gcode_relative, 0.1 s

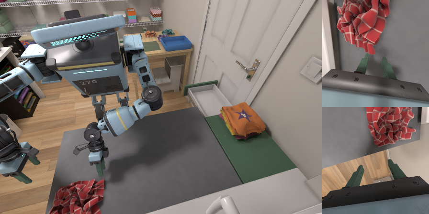R 583 -247 928, 13 0 -99, 99 0 13, 70. L 588 -5 811, 49 -5 -87, -87 4 -49, 36. Base. Camera 917 217 1553, -67 15 -73, 22 98 0

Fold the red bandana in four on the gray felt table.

T2 G91 G1 X-0.4 Y0.4 Z-2.9 A-0.3 B-2.8 C-2.5 S36.5
